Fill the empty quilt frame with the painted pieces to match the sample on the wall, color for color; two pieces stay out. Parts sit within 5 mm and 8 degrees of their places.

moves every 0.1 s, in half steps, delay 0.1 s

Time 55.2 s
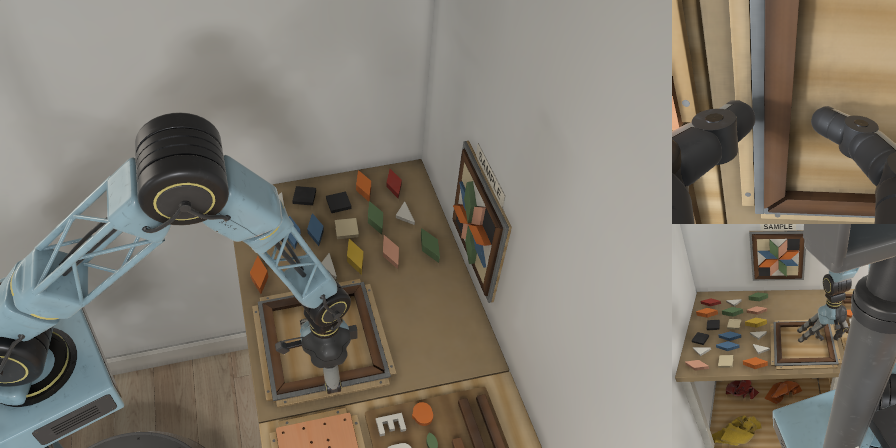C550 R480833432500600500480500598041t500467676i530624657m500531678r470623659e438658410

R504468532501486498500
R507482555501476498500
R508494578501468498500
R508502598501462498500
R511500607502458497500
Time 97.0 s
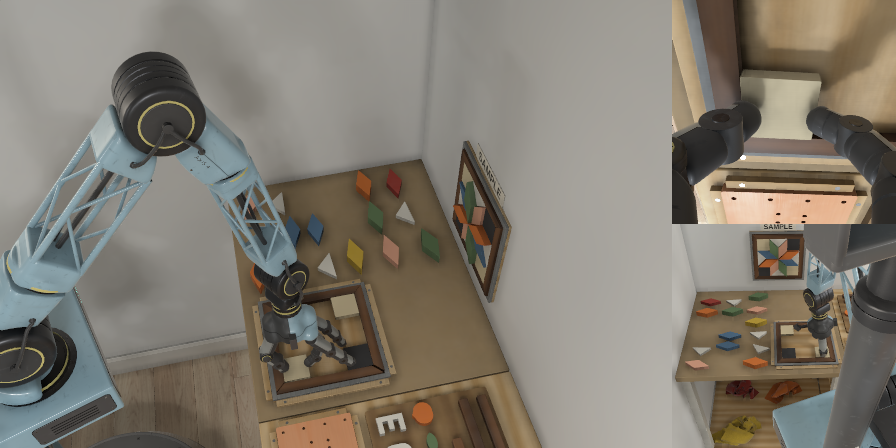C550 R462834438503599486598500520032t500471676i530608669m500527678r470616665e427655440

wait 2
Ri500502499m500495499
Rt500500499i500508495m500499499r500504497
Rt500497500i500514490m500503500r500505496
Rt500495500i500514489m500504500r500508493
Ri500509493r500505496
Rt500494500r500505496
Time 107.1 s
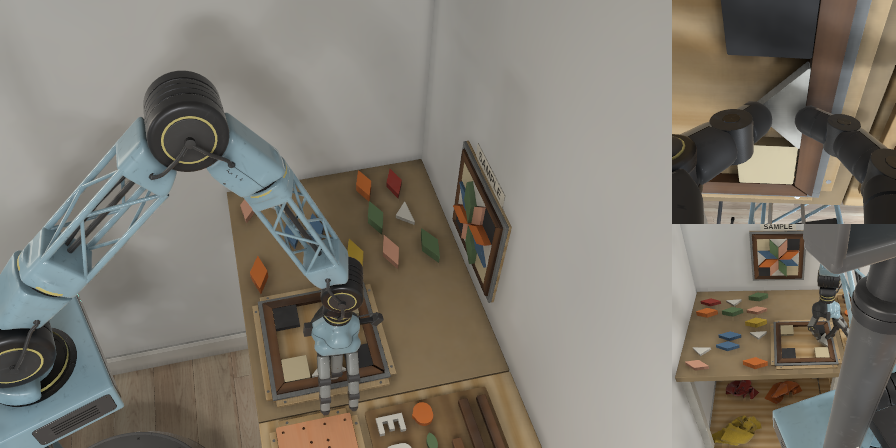C550 R481834438487599497521500402016t500479676i530611667m500518678r470611668e435663440

hold
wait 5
Ri500501500m500496499r500501499
Rt500499500i500506496m500499500r500506495
Rt500497500i500511492m500503500r500512491
Rt500497500i500511491m500505500
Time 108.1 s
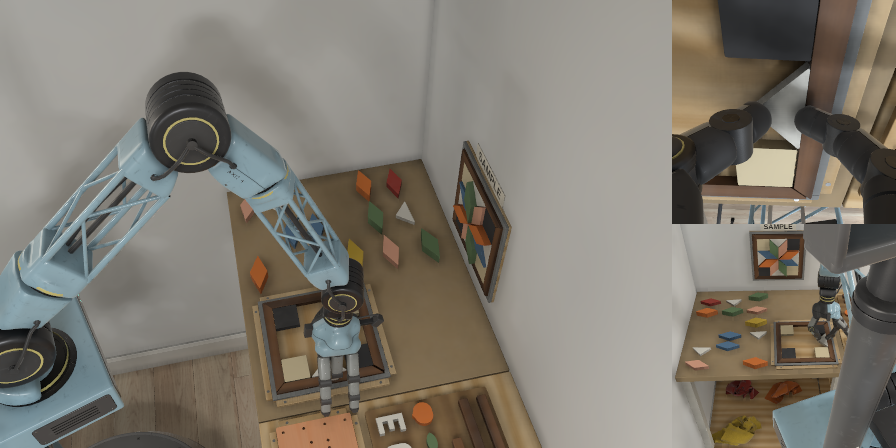C550 R481835438487599497521500402016t500478676i530615665m500518678r470614665e436663440

Rt500497500r500507495
Rr500504497
Ri500504496m500502501
hold
Rm500502501
Ri500503497
R502494501
R500482500
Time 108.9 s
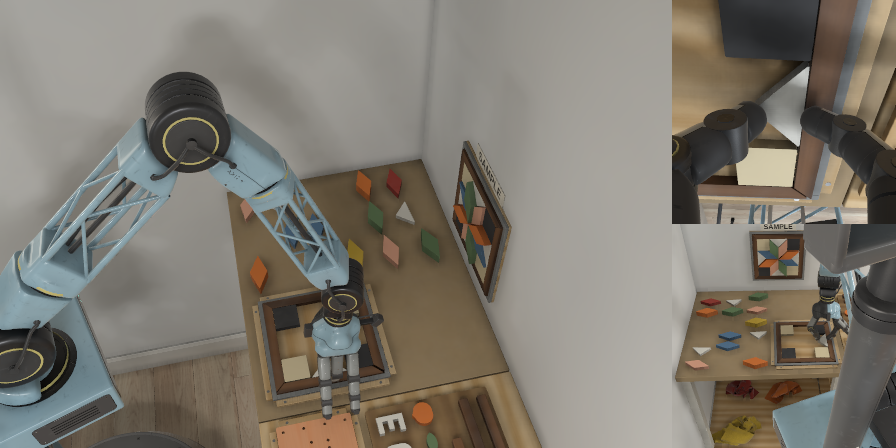C550 R481834438487599497521500402024t500475676i530621660m500522678r470625657e436663440

R499472504500498500500i500503497m500501500
R496466512500494500500m500499500
R492470531501488498500
R484484553501480496500i500503497
R477496575502472494500
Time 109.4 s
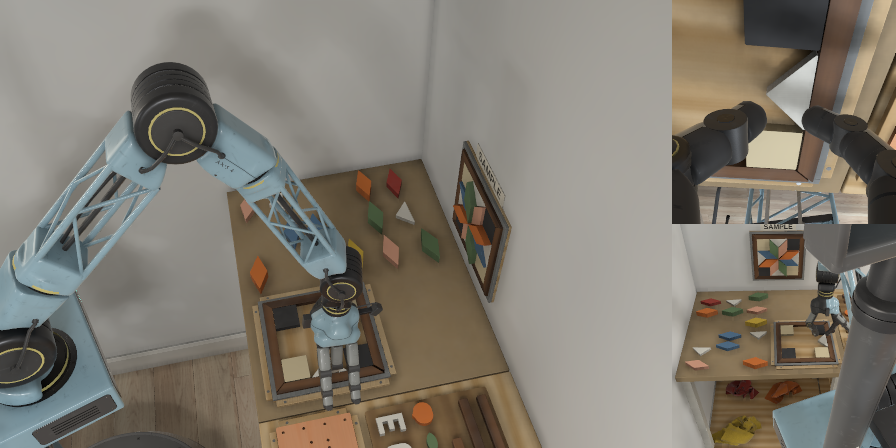C550 R480828441488599497525500403025t500475676i530619662m500523678r470625657e431659441

R473498594503466492500i500503497
R470498602503464492500i500506494e470492535
R468500605504464491500e471494536
R468500605506464492500
R469500604508464493500
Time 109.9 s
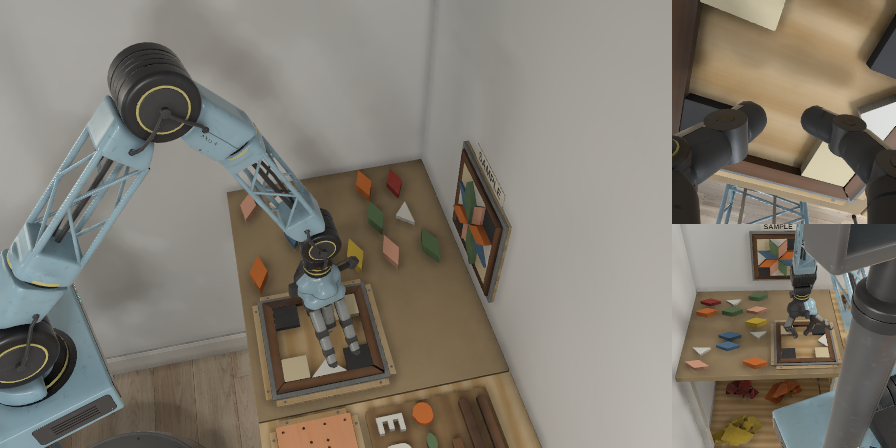C550 R473827465495600497553500415024t500475676i530618662m500523678r470625657e423656450

R469500604508464493500
R469500604508464493500
R469500604508464493500
R469500604506466495500
R472500603508466496500
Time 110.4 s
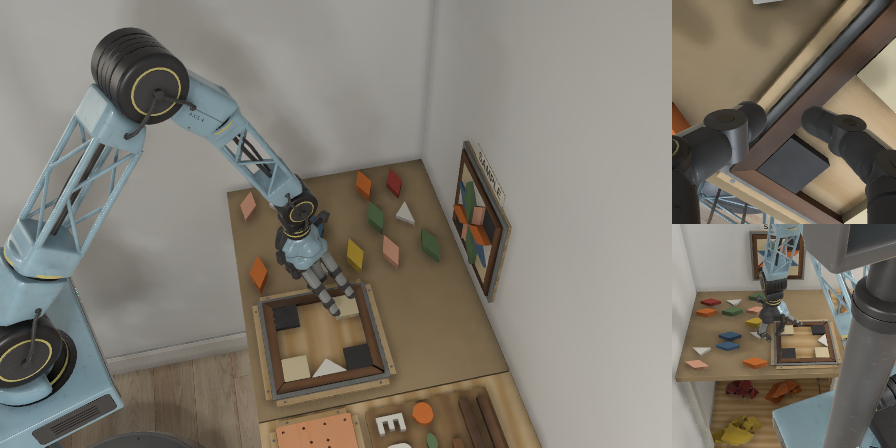C550 R464827493502600502578500437024t500475676i530619662m500523678r470625657e416657460

R470500605511464495500
R470498605511464495500
R470498602510464497500
R470500605510464497500
R470502602510464497500
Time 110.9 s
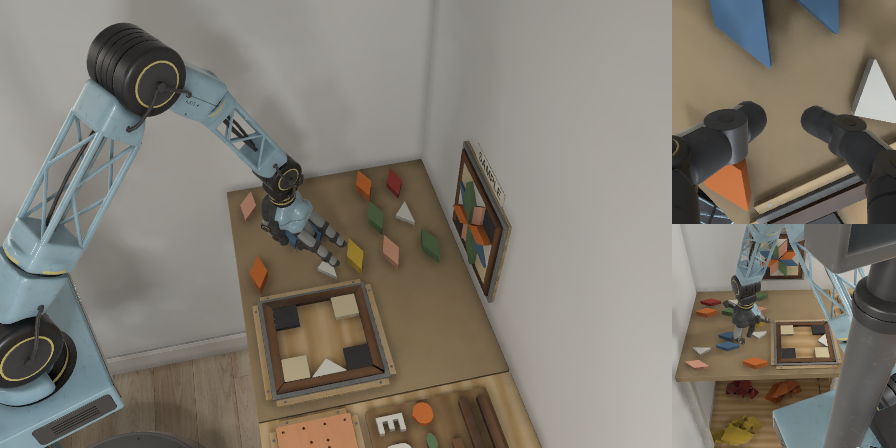C550 R456827521504599510594500466024t500475676i530619662m500523678r470625657e413660468

R470500602511464498500
R472498603511464498500
R473500602510466500500e523530512
R473500597510466500500e527534510
R478500581509470501500e525532511
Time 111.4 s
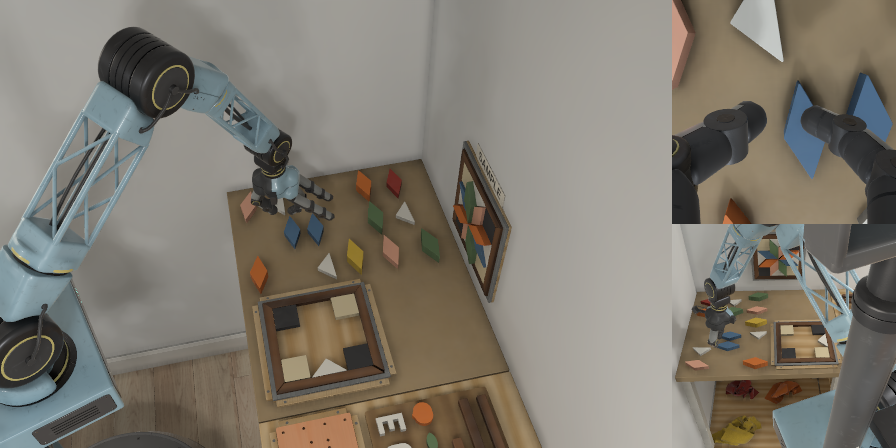C550 R448827549500598519600500499024t500475676i530619662m500523678r470625657e415666474

R483500560509478502500
R491504536506486502500
R497510515
R499510504
R499504502
